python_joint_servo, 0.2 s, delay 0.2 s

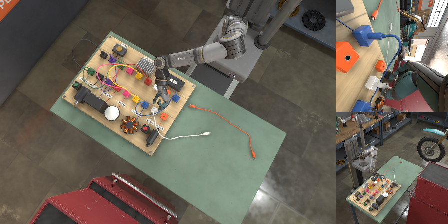R joints -21 47 -61 108 -68 -74 6, 558 -127 63, 66 -22 -72, 37 93 6, 17, tips 12 19 105, 13 60 105, 5 36 61. Torso joints 531. Base. Camera 787 75 1159, -20 -12 -97, -53 85 0
arm.servo_j([-0.363, 0.824, -1.070, 1.891, -1.187, -1.284, 0.098])
arm.gripper.move(0.017)
arm.move_thumb(0.012, 0.019, 0.105)
arm.move_index(0.013, 0.060, 0.105)
arm.move_middle(0.005, 0.036, 0.061)
torso.move(0.531)
base.move(0.000, 0.000, 0.000)

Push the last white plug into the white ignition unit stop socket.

arm.servo_j([-0.432, 0.758, -1.143, 1.960, -1.235, -1.292, 0.109])
arm.move_thumb(0.013, 0.019, 0.105)
arm.move_index(0.013, 0.059, 0.105)
arm.move_middle(0.005, 0.036, 0.062)
